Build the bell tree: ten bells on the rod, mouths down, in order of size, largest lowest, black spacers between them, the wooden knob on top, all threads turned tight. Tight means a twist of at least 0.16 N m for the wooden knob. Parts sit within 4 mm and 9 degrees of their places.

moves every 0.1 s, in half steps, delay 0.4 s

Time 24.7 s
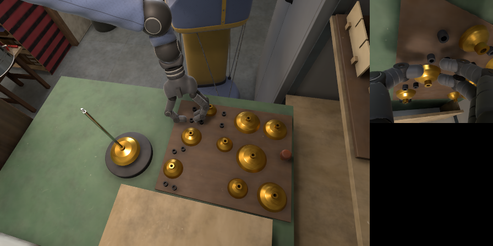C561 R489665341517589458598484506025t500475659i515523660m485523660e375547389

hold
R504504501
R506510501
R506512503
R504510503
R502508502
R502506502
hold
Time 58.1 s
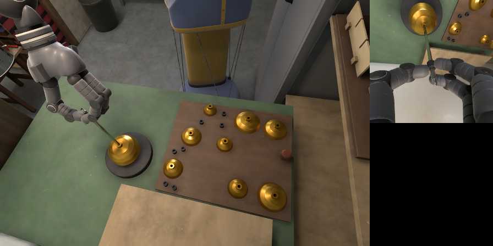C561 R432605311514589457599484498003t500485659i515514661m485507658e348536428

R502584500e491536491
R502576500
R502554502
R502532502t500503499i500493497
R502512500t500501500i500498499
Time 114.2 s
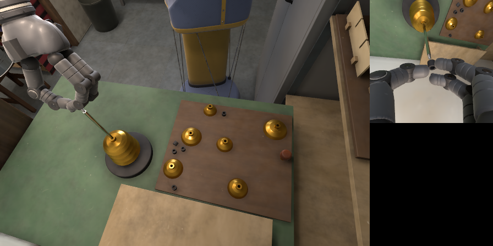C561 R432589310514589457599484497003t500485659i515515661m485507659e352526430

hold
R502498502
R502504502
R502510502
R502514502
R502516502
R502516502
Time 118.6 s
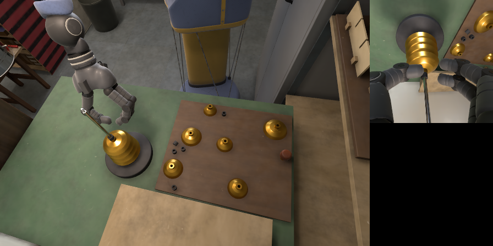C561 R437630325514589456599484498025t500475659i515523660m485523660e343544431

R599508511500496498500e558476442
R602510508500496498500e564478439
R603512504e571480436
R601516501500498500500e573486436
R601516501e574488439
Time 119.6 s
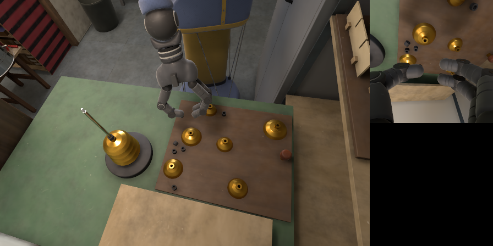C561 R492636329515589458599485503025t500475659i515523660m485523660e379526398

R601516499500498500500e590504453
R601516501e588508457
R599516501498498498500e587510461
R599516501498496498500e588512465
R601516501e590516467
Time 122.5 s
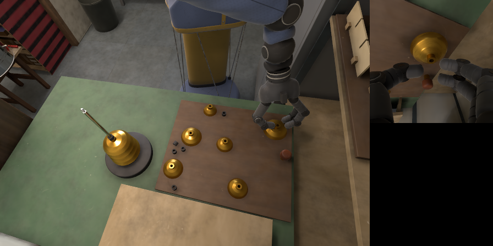C561 R563661327518589458598484508025t500475659i515523660m485523660e452534365

hold
hold
Rt500506500i500496500m500496500
Ri500495500
Rt500506499i500495500m500495500
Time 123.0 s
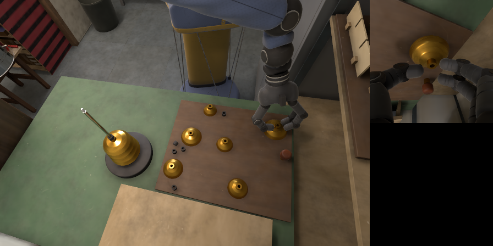C561 R563664327517589458598484508025t500475659i515523660m485523660e452536364

Ri500495500m500495500
Rt500503500i500495500m500495500
Ri500499500m500495500
Rt500503500i500501500m500495500
Rt500498500m500495501
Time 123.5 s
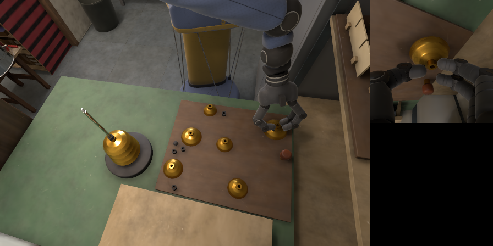C561 R563664327518589458598484508016t500481659i515519660m485519660e452536363

Rm500495501
Rm500495500
Rt500505498i500496498m500498498
Rt500511495i500492496m500496496
Rt500513493i500490495m500493495
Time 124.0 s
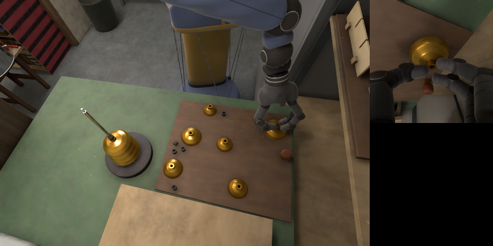C561 R563664327518589458598484508009t500483659i515518660m485512660e452536363

Rt500509495i500492496m500496497
R502494502t500509495i500490496m500497499
R502478502t500510495i500489496m500498500
R502458502i500488495e496476512
R502430502t500510494i500487494m500498499e493458521
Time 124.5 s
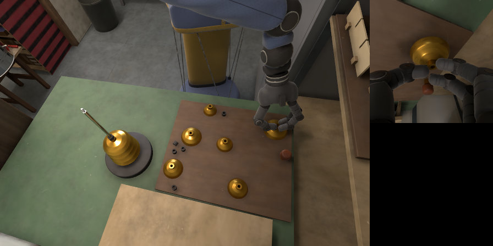C561 R563664327517589458598484508003t500485658i515517660m485505657e452537363

R500404502t500511493i500485493m500497499e484448528
R488396502500502502500e471448530
R472398500t500512493e459452532
R450412494e438460533
R432422492502502500500e424466533
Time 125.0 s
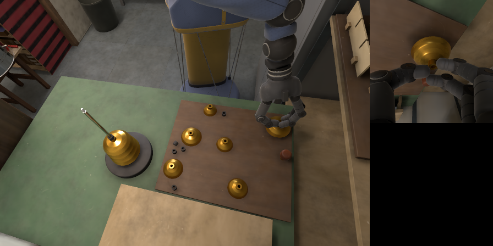C561 R563655327518589458598484508001t500486659i515518661m485501656e451530366

R419434489e414476531
R412446490500502500500e410486533
R408454490e410492535
R406454490500502502500e409492537
R408452490e413494537
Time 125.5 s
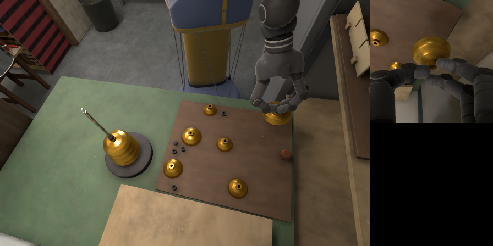C561 R552630325517589458599484506000t500487659i515518661m485500656e437517376

R408454490e413498541
R408454490500502500500e416502544
R408454490e420504544
R406450490500504502500e422504547
R406452490i500484493m500497499e426506547
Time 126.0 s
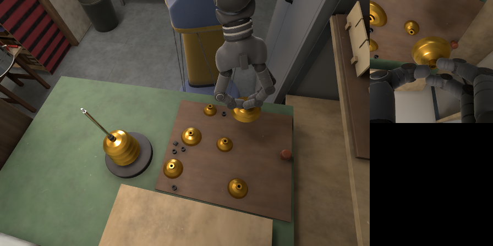C561 R526617322516589457599484505000t500487659i515518661m485500656e411513387

R408452490e430508548
R410454490e434510546
R408452490500502502500e436510549
R408454492e440512547
R408452490500504500500t500513492i500483492e444514546
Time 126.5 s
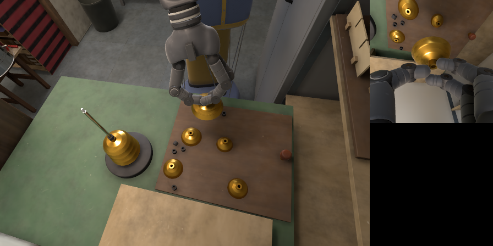C561 R499605319516589457599484503000t500487659i515518661m485500656e389513401

R408452490e449514543
R408452490e455512542
R408454490500502502500e459512540
R408462490e462516537
R410470490500502502500e462520535
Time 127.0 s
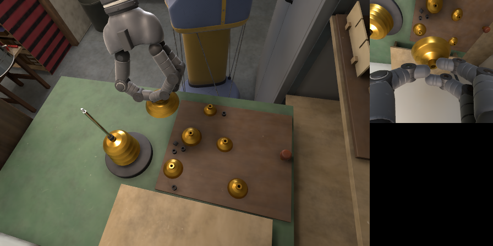C561 R473592315515589457599484502000t500487659i515517662m485500657e371516415

R414484491e463524529
R418496491500504502500e464528525
R438504494e471526518
R460508498e480520511
R482502499
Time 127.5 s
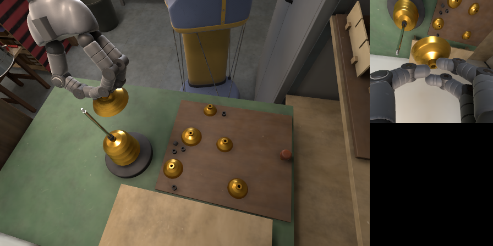C561 R447582312515589457599484501000t500487660i515517662m485500657e359519426

hold
hold
hold
hold
R501506504
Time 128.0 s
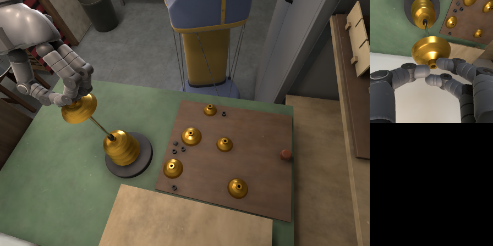C561 R431583310514589457599484499000t500487660i515517662m485500657e353524431

R503518505
R503528505
R503532505
R503530505
R502522502
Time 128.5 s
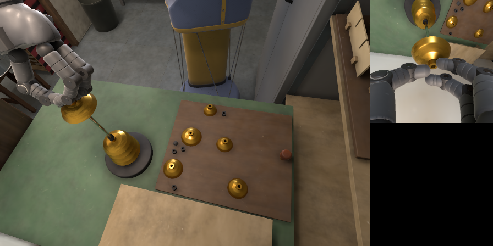C561 R431584310513589456599485499000t500487660i515517662m485500657e353524431

R502516502
R504514503e494510501
Re496506501
hold
R502502502
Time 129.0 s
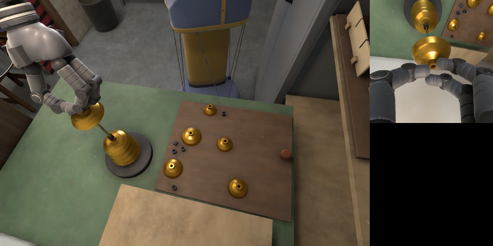C561 R431593310513589456599485499000t500487660i515517662m485500657e351529430

hold
R502498502
R504516503
R504538503
R502560500e486530496
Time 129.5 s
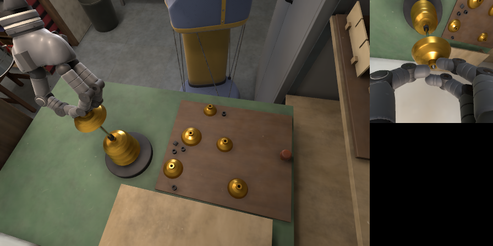C561 R431595310513589457599485499000t500487660i515517662m485500657e350529430

R502572502e484534496
R502578502e483540493
R502578500e483540491
R502572502t500512492i500482490e485538492
R502562500e489530494
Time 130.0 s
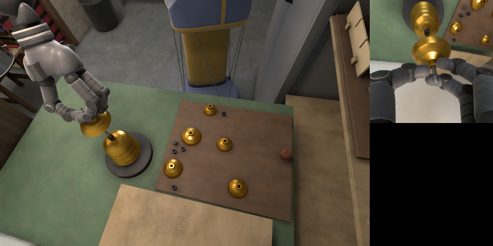C561 R431604310513589457599485499000t500487660i515517662m485500657e349533429

R502544502
R502524502t500509495i500486493
R500508502t500503498i500495498m500499499
Rt500499500i500501500m500501500
R502498500t500498500i500502500m500502500
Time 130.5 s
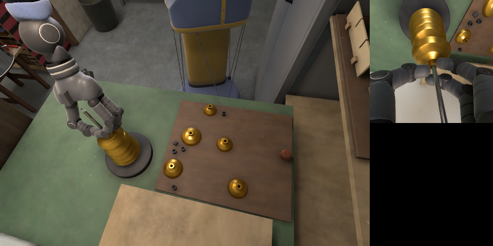C561 R431625310513589457599485499000t500487660i515517662m485500657e346541426

R502498500t500496500i500503500m500504500
Rt500495500i500504500m500505500
Rt500490500i500511499m500519502
Rt500492499i500510498m500518503
Ri500504498m500515502
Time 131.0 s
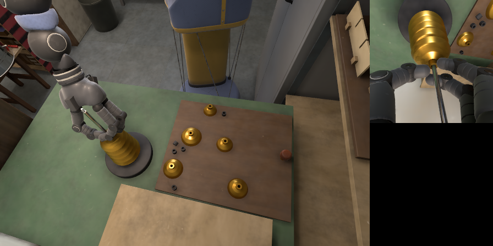C561 R431629310513589456599485499001t500486660i515519662m485501657e346543426

Ri500497499m500507501
Ri500494500m500503501
hold
hold
hold
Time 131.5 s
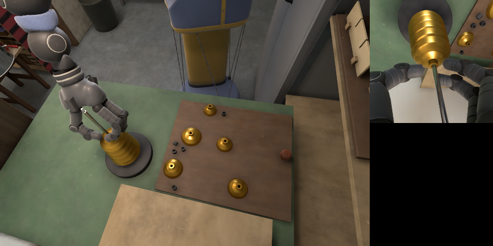C561 R431629310513589456599485499026t500476659i515529660m485520659e346543426

hold
R504496503
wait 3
R503490531
R505486559
R521490572e481506529
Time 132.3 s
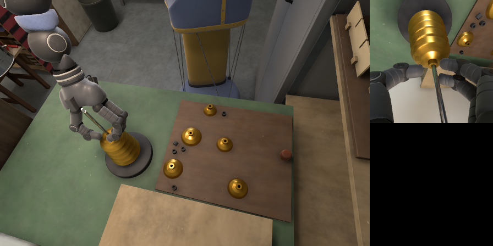C561 R431629310513589456599485499025t500475659i515523660m485523660e346543426

R544498570e494496513
R572510556502502500500e515486484
R593520539502504500500e535476457
R603528526502504500500e548472441
R603528514e557474432
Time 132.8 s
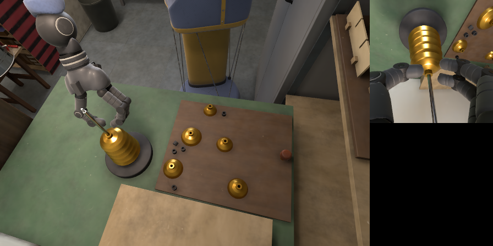C561 R434627322513589456599485499025t500475659i515523660m485523660e343544431

R595530488500504498500e564482425
R579532458500504498500e565492423
R553530429500504498500e555506432
R532528410e543516442
R519526402500502498500e539522447
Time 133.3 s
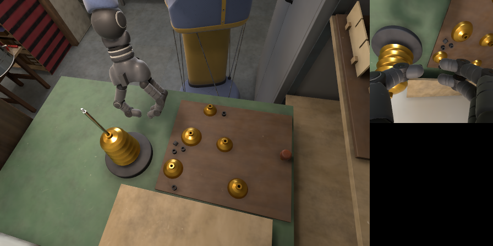C561 R460634329511589456599485496025t500475659i515523660m485523660e355535418

R512522399498504498500e540524450
R510522396e538526451
R509522400498502500500e540528452
R510532410498504500500e538532453
R508544424e531538458
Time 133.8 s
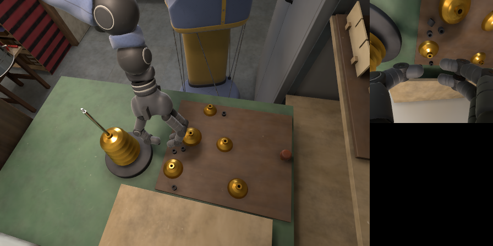C561 R471643307511590457598484492025t500475659i515523660m485523660e372535399

R504550450e519538469
R500552474
R497550491
R498546500
R500526502
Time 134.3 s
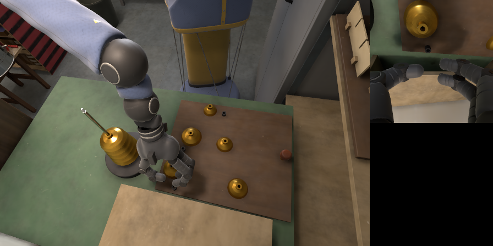C561 R474654282510590457598484489025t500475659i515523660m485523660e384541385

R500506502
hold
hold
hold
hold
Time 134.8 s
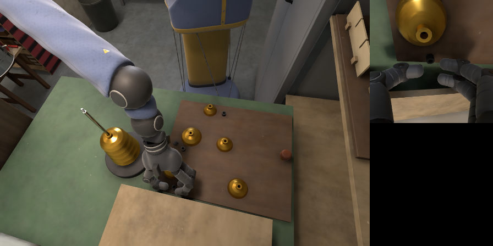C561 R474665280510589456598484489025t500475659i515523660m485523660e385549381

hold
R502502500
R502508500
R502512502
R502510502e503508494
R502508502e503504496
R504506503
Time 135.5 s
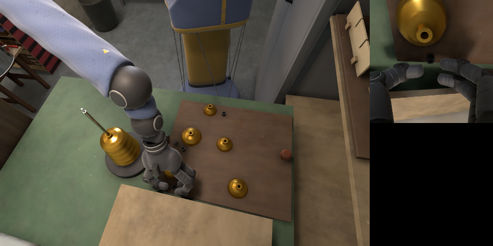C561 R473666280510589456598484489025t500475659i515523660m485523660e385549381

hold
hold
Rt500504500i500495500m500496500
Rt500505500m500495500
Ri500495500m500495500
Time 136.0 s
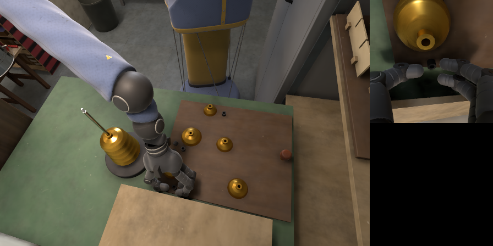C561 R473669280510589456598484489025t500475659i515523660m485523660e386550380

Rt500504500i500495500m500495500
Rt500503500i500495500m500495500
Rt500503500i500495500m500495500
Rt500504500i500495500m500495500
Rt500504500i500494500m500495500
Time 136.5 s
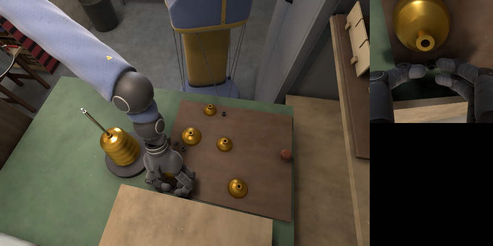C561 R474669280510589456598484489016t500480659i515518660m485518660e386550380

Rt500499500i500500499m500495500
Rt500501499i500498499m500500499
Rt500503498i500497498m500500499
Rt500505497i500495498m500499498
R502494502t500505497m500498499
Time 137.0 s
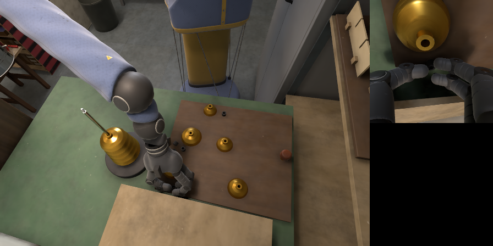C561 R474669280510589456598484489006t500483660i515513661m485510660e386550380

R502478502m500498499
R502456502t500505497i500494497
R502426502m500499500
R504404503m500499500e499456520
R501396504e501450522
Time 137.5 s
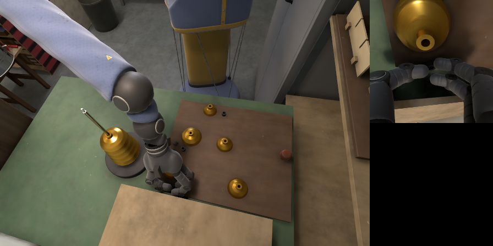C561 R473669280510589456598484489005t500483659i515513661m485508659e386550380

R504392503500498500500e501454522
R502392502e503456521
R502392502e507456519
R502392502500498502500e509456520
R502390502e509458522
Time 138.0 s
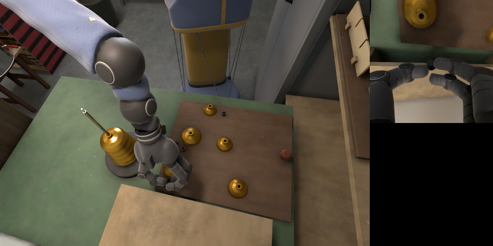C561 R473646280510589456598484490004t500484659i515513661m485507658e385540385

R495392509502498500500e502460525
R483396518502498500500e493462531
R468402525500498500500e480468539
R456410536500496502500e466476547
R444422546500496502500e458482552
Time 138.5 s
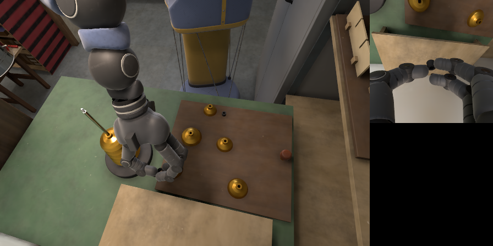C561 R473616280511589455598484491004t500484659i515513661m485507658e385527392

R437432551500496500500e449490557
R433448554e444500558
R431464554502498500500e443508556
R429478554502498502500e441516554
R433490554502498502500e441524552
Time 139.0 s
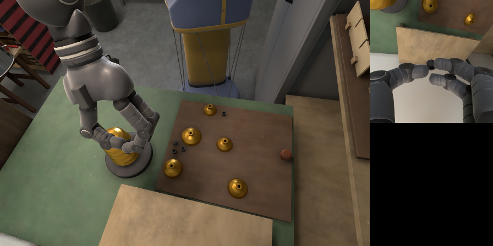C561 R461592289512589456599484494004t500484659i515513661m485507658e378518406

R433498552e443528552
R435504551502498500500e446532550
R454512537e458530536
R474520522
R493514509
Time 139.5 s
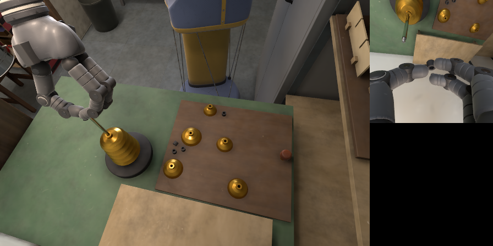C561 R441585304513589456599484497004t500484659i515513661m485507658e361520422

hold
hold
hold
hold
hold
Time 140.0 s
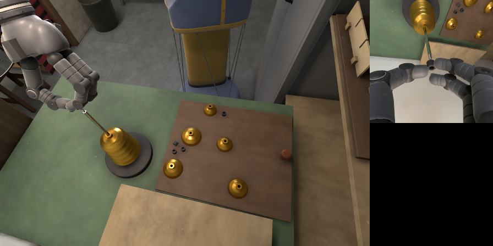C561 R432589310514589457599484498004t500484659i515513661m485507658e352526431

R504498503t500505498i500493496
R506500501
R506504501
R504508503
R501514504
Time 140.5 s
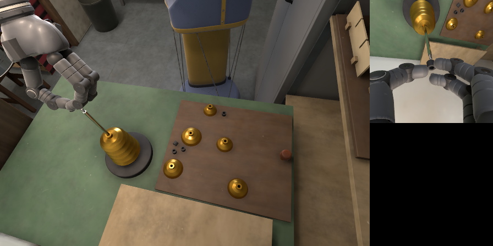C561 R432589311514589457599484497004t500484659i515513661m485507658e352526431

R501518504
R502518502
R502514502
R504506503
hold
